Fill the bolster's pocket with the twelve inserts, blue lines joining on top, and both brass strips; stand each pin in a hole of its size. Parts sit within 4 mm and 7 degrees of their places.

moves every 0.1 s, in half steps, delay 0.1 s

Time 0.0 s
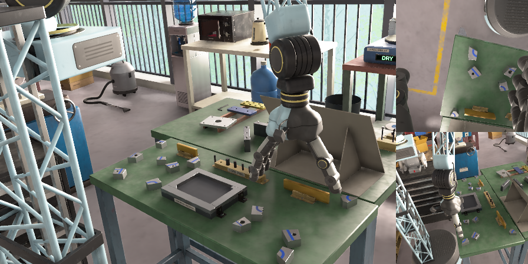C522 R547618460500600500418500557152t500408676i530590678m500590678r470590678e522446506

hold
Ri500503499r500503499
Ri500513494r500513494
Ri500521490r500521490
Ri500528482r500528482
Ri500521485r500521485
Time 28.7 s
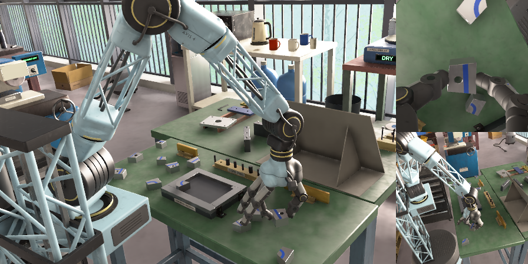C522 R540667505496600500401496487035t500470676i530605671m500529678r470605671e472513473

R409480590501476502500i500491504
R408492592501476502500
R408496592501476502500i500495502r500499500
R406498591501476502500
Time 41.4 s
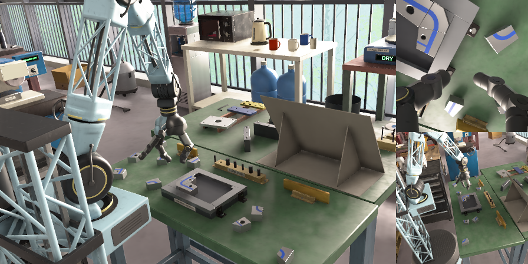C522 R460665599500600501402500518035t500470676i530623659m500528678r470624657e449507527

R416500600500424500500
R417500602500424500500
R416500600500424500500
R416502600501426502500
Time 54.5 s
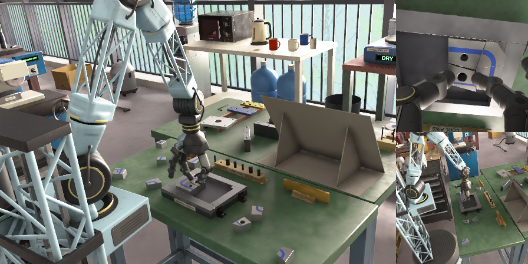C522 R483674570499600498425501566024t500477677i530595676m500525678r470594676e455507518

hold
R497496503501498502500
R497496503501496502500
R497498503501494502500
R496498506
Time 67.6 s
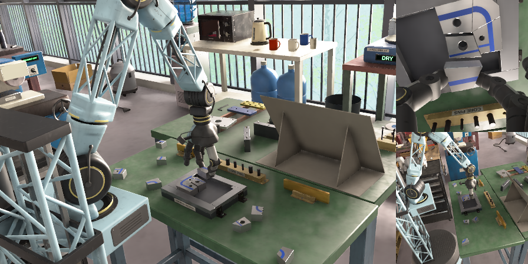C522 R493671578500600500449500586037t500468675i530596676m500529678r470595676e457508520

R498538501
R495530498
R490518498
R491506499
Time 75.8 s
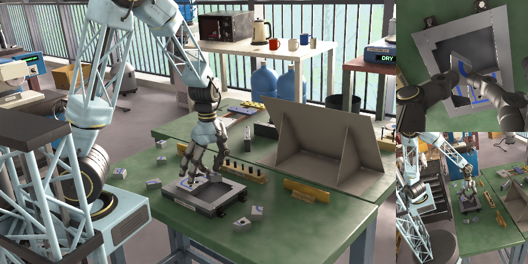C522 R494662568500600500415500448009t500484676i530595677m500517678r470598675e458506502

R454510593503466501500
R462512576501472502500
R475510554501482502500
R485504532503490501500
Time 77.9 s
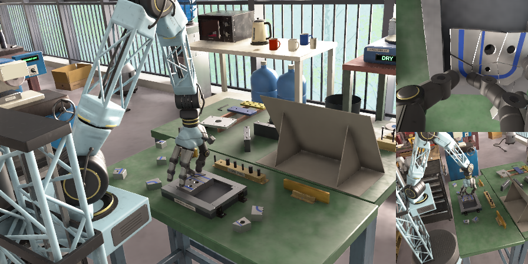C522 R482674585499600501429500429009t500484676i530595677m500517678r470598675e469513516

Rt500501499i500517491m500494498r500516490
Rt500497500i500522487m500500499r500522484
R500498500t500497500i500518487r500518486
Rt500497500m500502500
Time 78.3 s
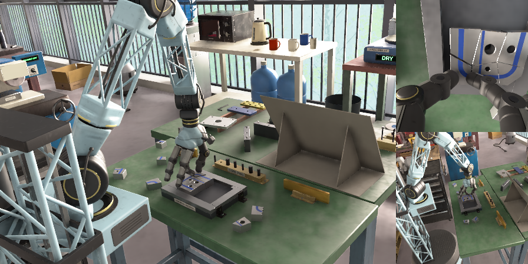C522 R482674585499600501429500429008t500483676i530614666m500515677r470616664e469513516

Ri500508493r500506496
Rt500499500
R500492500r500501500
R499478503500502500500
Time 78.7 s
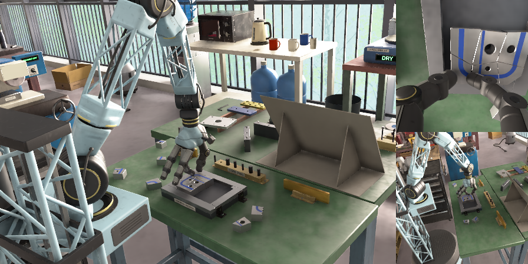C522 R482674585499600501429500429013t500481676i530624657m500517678r470625657e469513516

R494466511500510500500t500497500m500504501
R488458524500522500500t500493500m500507501
R483466542500538500500t500490500m500510500r500501499
R476482562501556502500t500488500m500512500
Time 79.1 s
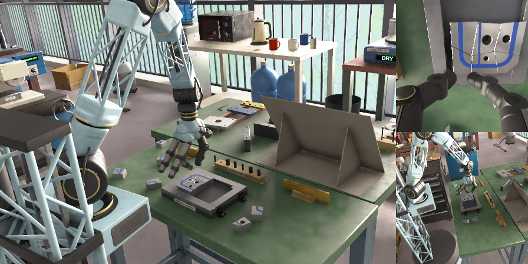C522 R480666589499600501421500439020t500477676i530625657m500521678r470623658e463510516

R470496573499566503500t500488500m500512500
R469500576499568503500t500489500m500511500
R467500577500568500500r500502498
R467498577500570500500
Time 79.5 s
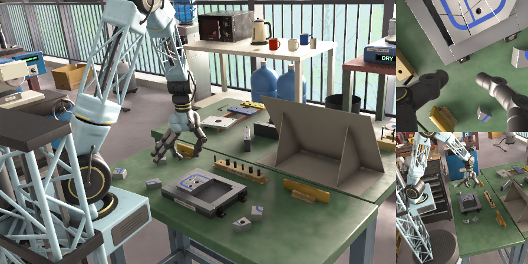C522 R473665605498600501401499484046t500464676i530625657m500534678r470623658e460512528

R467500581501572502500
R465500582501574502500
R465500582501576502500
R464498584501576502500
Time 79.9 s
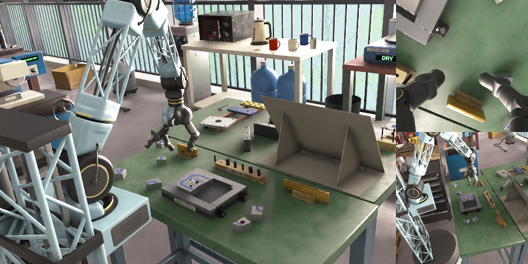C522 R465665622498600502408498539051t500462676i530625657m500536678r470623659e454515542

R464498584503576501500
R464500584503576501500
R463500583503576501500
R465500582503576501500
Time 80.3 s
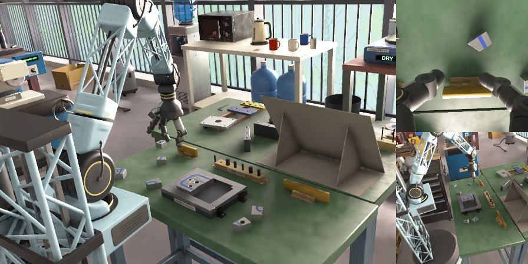C522 R457665641498600503445496583052t500461676i530625657m500536678r470623659e446519555

R465498582502576499500
R465498584502576499500
R464502584503576501500
R464512584503576501500
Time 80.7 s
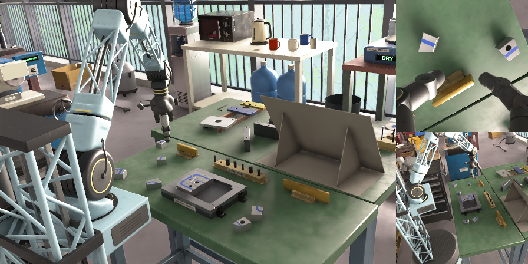C522 R449665659500600504501496600052t500461676i530625657m500536678r470623659e436525568

R466524579502572499500
R470540569504562498500
R475546554504550498500
R485538537502534499500
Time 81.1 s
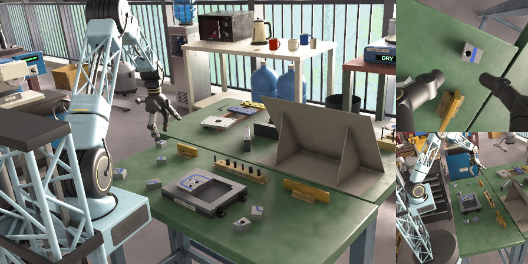C522 R441671675502600504550495587052t500461676i530625657m500536678r470623659e426536581

R491524521502518499500
R499510507
R500502500502502499500
hold
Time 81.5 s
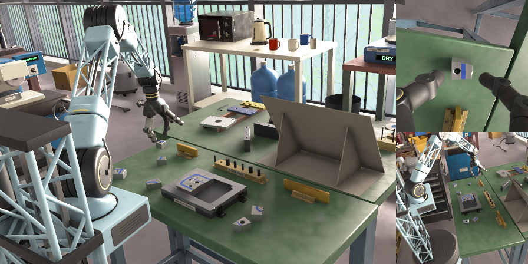C522 R440675680503600504560495580052t500461676i530625657m500536678r470623659e424539584

hold
R504508498501498502500
R506518500
R504530500
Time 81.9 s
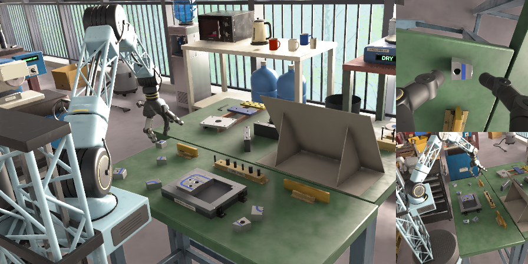C522 R440677680503600505560495580052t500461676i530625657m500536678r470623659e425539585

R500534500t500503500m500498500r500502498
R497526499t500506500m500495500
R500514500
Rt500506500m500495500
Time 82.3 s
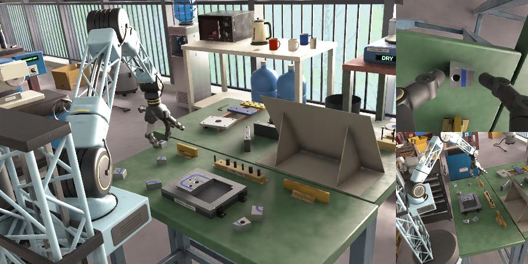C522 R440683680502600505560495580046t500464676i530625657m500534678r470622659e426542587

Rt500506500m500495500
Rt500506500m500495500
Rt500506500m500495500
R500500500t500500499m500495500
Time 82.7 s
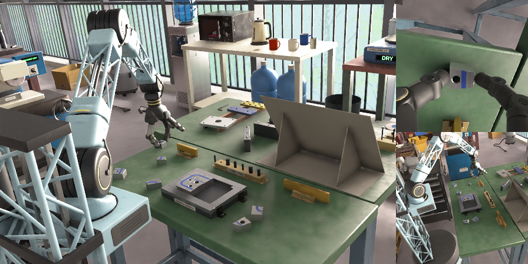C522 R440683680502600505560495580035t500470676i530625657m500529678r470622660e426542587

Rt500509497i500497502m500487496r500501499
Rt500517494i500493506m500474490r500498502
Rt500526490i500493506m500465484r500494505
Ri500492506r500492506
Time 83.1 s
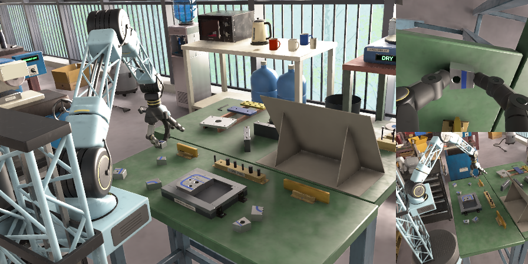C522 R440683680502600505560495580031t500472676i530620661m500526678r470619662e426542587

R501486497500498500500i500492506m500465485r500491506
R503472492500496500500i500492506r500494505
R508448477500486500500i500492505r500498501
R514430460500472500500i500492505r500501499
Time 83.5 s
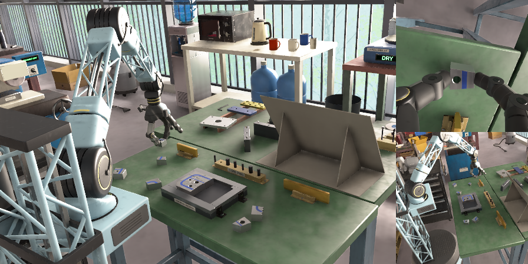C522 R441678677502600505556495583030t500472675i530611668m500526678r470608670e426538584

R525426435500456500500i500492505r500499501
R531440413500442500500i500492505m500465484r500495503
R536462398500432500500i500492505r500495503
R537482391498428501500i500493503r500498501
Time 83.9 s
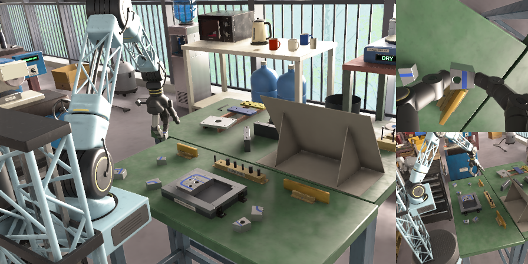C522 R448666660501600507517493598030t500473675i530601674m500526678r470605672e435524567

R539494391498426501500i500496502r500498501
R537500391498426501500
R536500394498430501500i500497501r500497501
R536500398498432501500
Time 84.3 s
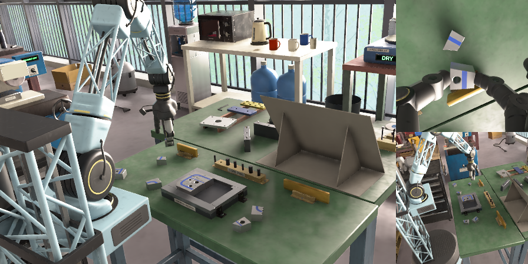C522 R456665637498600506462493592030t500473675i530597676m500526678r470603673e445516550

R535500401498432501500r500497501
R535498401500432500500r500496502
R534498404500434500500r500495502
R533498406497436499500
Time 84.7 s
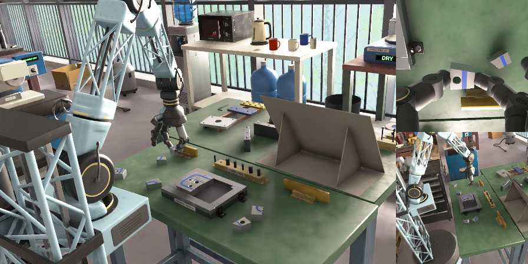C522 R464665615495600505421493561030t500473675i530594676m500526678r470598675e452511535

R531500409497438499500r500496501
R531500409500438500500
R531500409500440500500
R530498412498440501500
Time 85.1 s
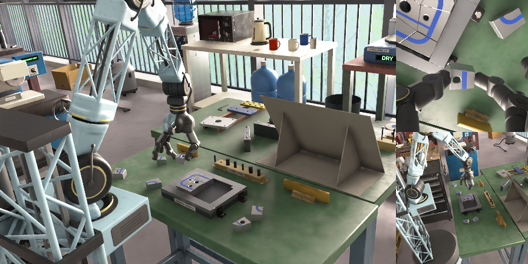C522 R471666595495600503402494519030t500473675i530594676m500526678r470594676e455508522

R529498414498438501500
R530500412499440498500
R530502412499440498500
R529504412500440500500
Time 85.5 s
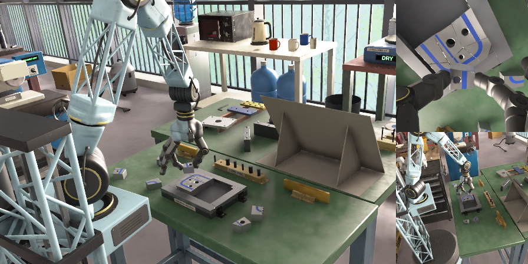C522 R478666576495600500404495472030t500473675i530594676m500526678r470594676e456506510

R530508416500442500500
R527512419499446498500
R520514438497456499500
R514510460498472501500
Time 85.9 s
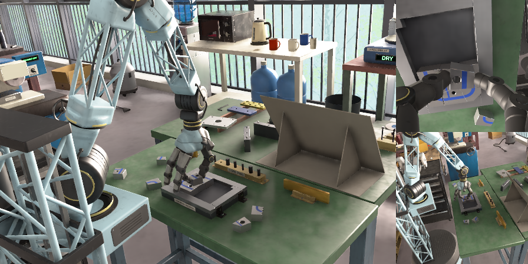C522 R483668560495600498420495440030t500473675i530594676m500526678r470594676e457505502

R509506479500484500500
R503500492
hold
hold
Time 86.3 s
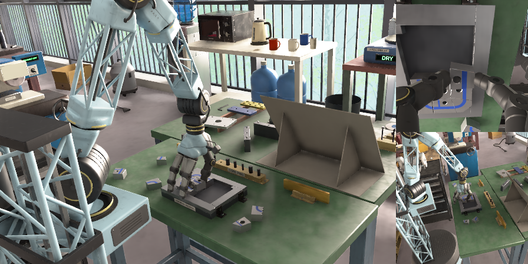C522 R485670556496600498427495432030t500473675i530594676m500526678r470594676e458505499

R500498500
R499502498497500499500
R497510499495500498500
R497520499495500498500
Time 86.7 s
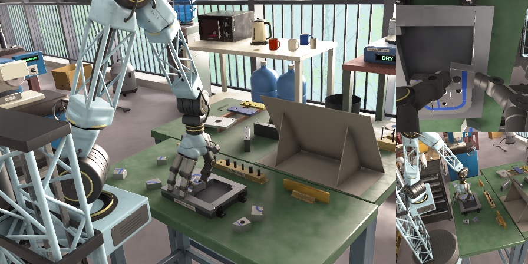C522 R485671556496600496427495432030t500473675i530594676m500526678r470594676e459506501

R497532499
R497532499
R496524502
R494512500
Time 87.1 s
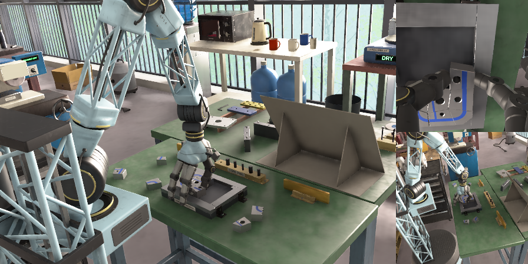C522 R484677556497600495427494432030t500473675i530594676m500526678r470594676e465509505

R494504500499500498500
R496500500
hold
hold
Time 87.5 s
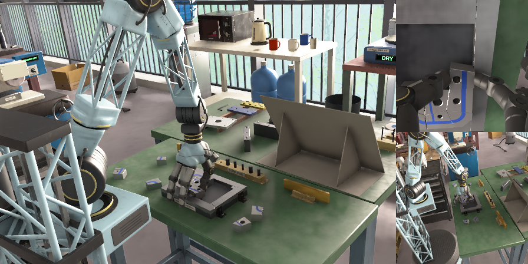C522 R483678556498600494427494432030t500472675i530594676m500526678r470594676e465509506

R499500498t500518494m500473490
Rt500506498m500490497
Rt500499500m500500501
Rm500501500
hold
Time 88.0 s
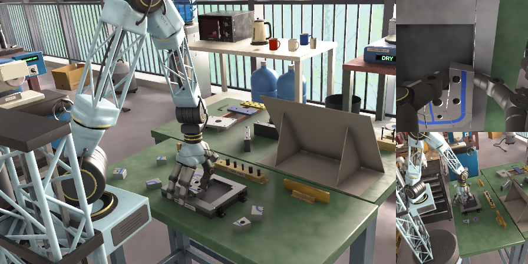C522 R483678556497600494427494432033t500470676i530594676m500527678r470594676e465509506

Rt500500499m500502500
Rt500498500i500502499m500503500r500502499
Rt500496499m500505500
Rm500506500
Rm500505500
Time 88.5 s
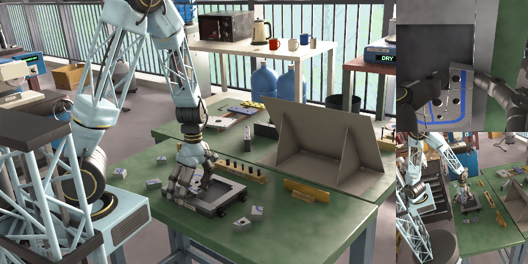C522 R483678556497600494427494432040t500467676i530595676m500530678r470596675e465509506

Rt500499500
Rm500499500
R500498500
R502488499
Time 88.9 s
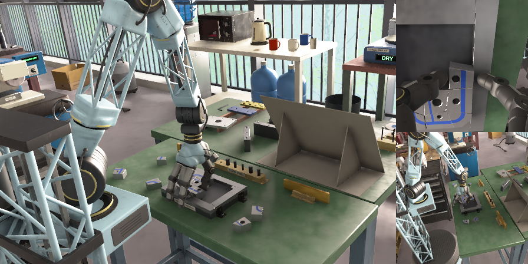C522 R483678556497600494427494432044t500466675i530596676m500533678r470596675e464509506

R505476496500502500500i500529481r500529482
R517458489502512499500t500504500m500496500
R534446477502522499500t500507500m500493500
R557452461502534499500t500510500m500490500
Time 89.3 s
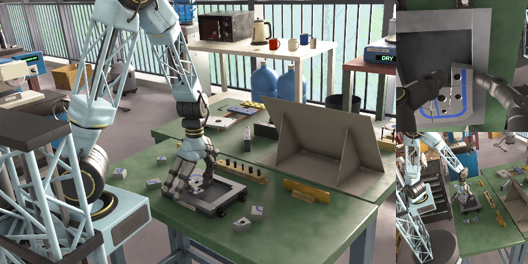C522 R487669553498600495421495438038t500468675i530622659m500529678r470623659e457505500

R578470448502546499500t500504499i500501499m500493498r500501499
R593486437502556499500t500499500i500501499m500500501r500501499
R600498433502562499500t500500501m500500501
R602510432503564497500t500503501m500499501r500501499
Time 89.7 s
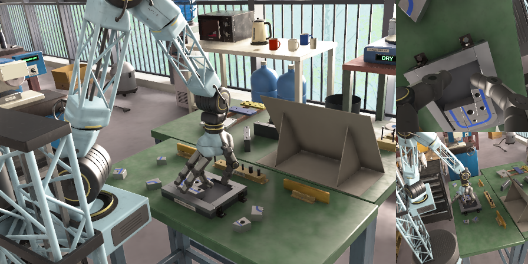C522 R507665541496600499403496475030t500472675i530624657m500525678r470624657e458505493

R600520433500560496500t500503501m500497500
R586528441500552496500t500502500m500495499
R570532454500544496500t500510497i500497503m500483494r500496503
R548528469498530496500t500501500i500501500m500499500r500500499
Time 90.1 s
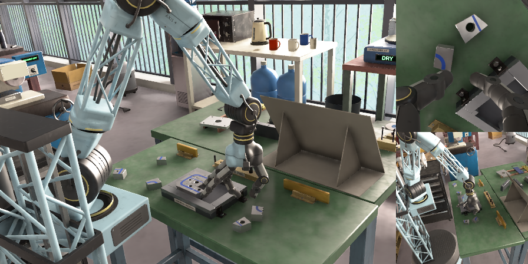C522 R526671529498600501401498515020t500475676i530624657m500519677r470624658e469510490

R527518482498516496500t500501500m500503501r500501499
R510508494498508496500i500501499
R501502497
hold
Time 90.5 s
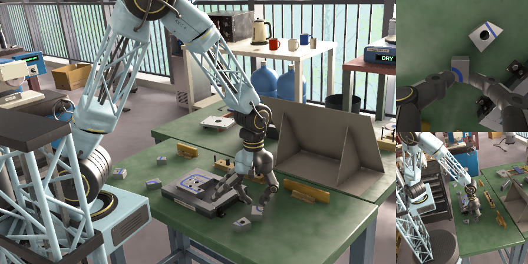C522 R530673526500600501403499524021t500477675i530624657m500521678r470625656e471511490

hold
R500508504500498500500
R500516506
R502526506
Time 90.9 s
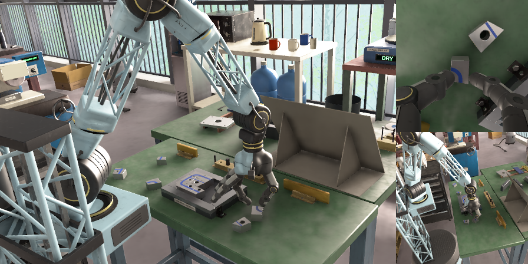C522 R530675527500600501403500523021t500477675i530624657m500521678r470625656e473512491

R501532502t500501500m500499500
R500524500t500504500m500496500
R499512498
R497504499t500504500m500496500
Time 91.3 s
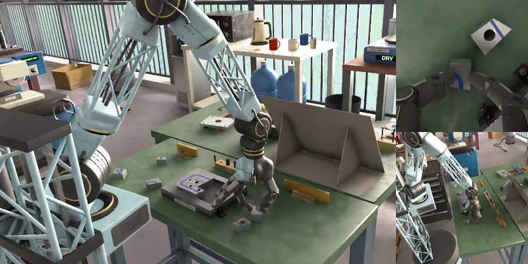C522 R530680527500600501403500523016t500479675i530624657m500519678r470625657e477514492

R498502501t500504500m500496500
Rm500496500
Rt500504500m500495500
Rt500499500m500495500
Rt500499500m500494500
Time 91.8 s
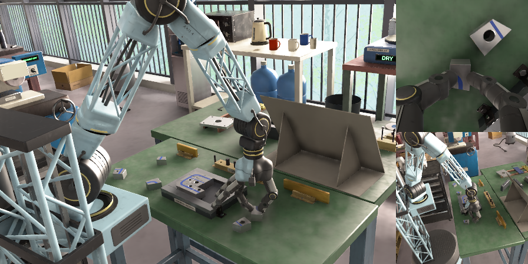C522 R530680527500600500403500523011t500481676i530624657m500515679r470625657e477514492

hold
Rm500494499
Rm500493499
Rt500501500
Rt500505498m500493497r500499501
Rt500514494i500495505m500480490r500494505
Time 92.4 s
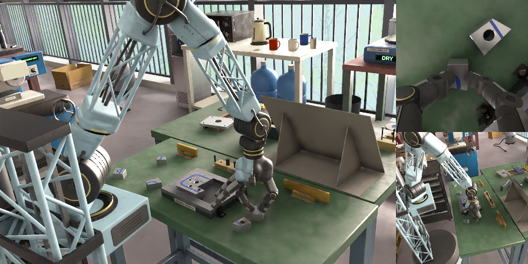C522 R530680527500600501403500523011t500478676i530624657m500512679r470625657e477514492

Rt500523490i500493506m500469482r500493506
Rt500525489i500493506m500464479r500493506
Ri500492506r500492506
R500500500i500492506r500492506
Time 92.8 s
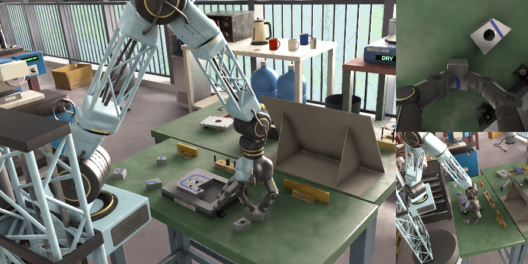C522 R530680527500600501403500523010t500478676i530617663m500512679r470617663e477514492

Ri500492506r500492506
Ri500492505r500492505
Ri500492505r500492505
Ri500493504m500465479r500493505
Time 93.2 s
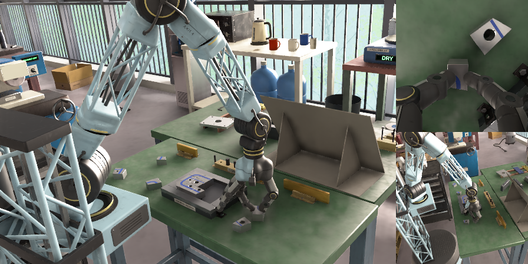C522 R530680527500600500403500523010t500478676i530608669m500512679r470608669e477514492

R499502498t500521491i500500501m500472484r500500501
R499504498t500509496i500511493m500490493r500510493
Rt500500499i500518486m500506499r500517487
Rt500497500i500515488m500509500
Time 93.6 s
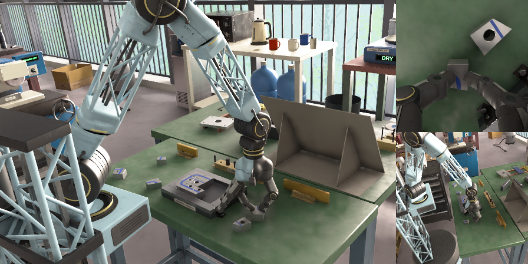C522 R530680527500600501403500523011t500480675i530614666m500514678r470611668e477514492

Rm500509500r500513489
Rt500495501r500508493
Rt500495501m500503500r500507494
Rt500495501i500505496m500500501
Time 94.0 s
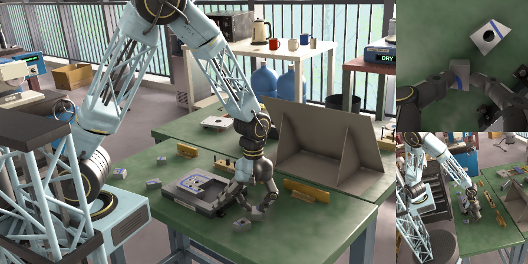C522 R530680527500600500403500523022t500477675i530621660m500523678r470620662e477514492

Rt500496501m500499500
Rt500497501m500499500
R500488500t500498501
R500474500
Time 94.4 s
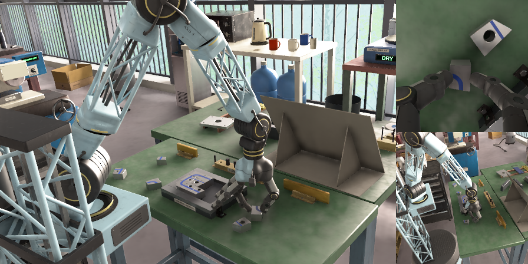C522 R530680527500600500403500523024t500474676i530625657m500522678r470624657e477515492

R500456500t500501500
R500444500t500502500
R500450500
R500466500
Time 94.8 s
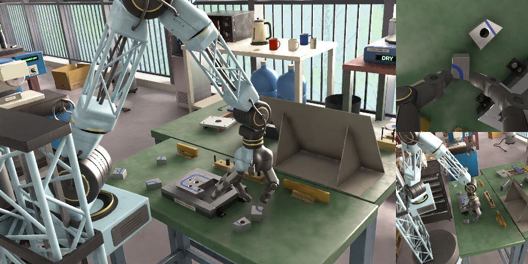C522 R530669527500600500403500523024t500475676i530625657m500522678r470625657e468509490

R500484500t500501500
R500494500
hold
R500500500
hold
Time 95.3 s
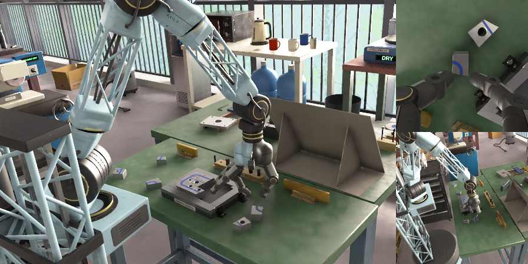C522 R530667527500600500403500523023t500476676i530625657m500522678r470625657e466509490

R500504500
R500510500499500498500
R500520500
R498526501
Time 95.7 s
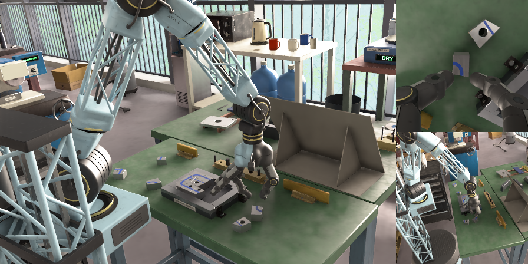C522 R530668527500600500403500523023t500476676i530625657m500522678r470625657e467509490

R500524500
R500518500
hold
R500502500
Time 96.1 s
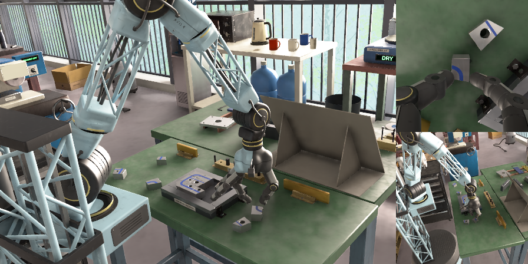C522 R530673527500600500403500523023t500476676i530625657m500522678r470625657e471511491

hold
hold
R500508500
R498520501501500502500
R498530501
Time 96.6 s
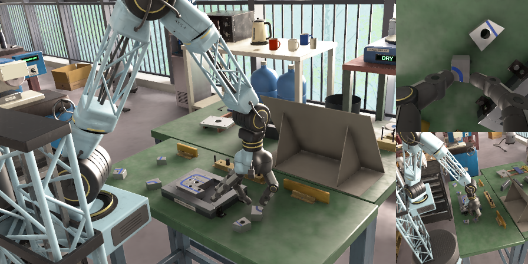C522 R530675527500600500403500523023t500476676i530625657m500522678r470625657e473512491

R500534500t500502500m500498500
R500526500t500506500m500495500
R500514500
Rt500506500m500495500
